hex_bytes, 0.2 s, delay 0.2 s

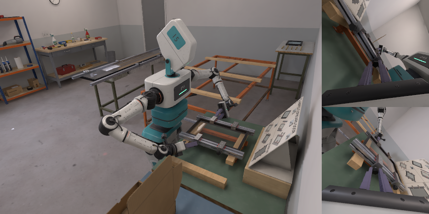R 154 780 975, 75 32 59, 62 -66 -43, 23. L 366 786 1273, -57 0 -82, -31 -93 21, 23. Base. Camera 880, -3 47 88, 100 5 0

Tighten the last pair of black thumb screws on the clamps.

7F680C80597A7F2B17DE28007F97FF7FA806B6FDE3800800800
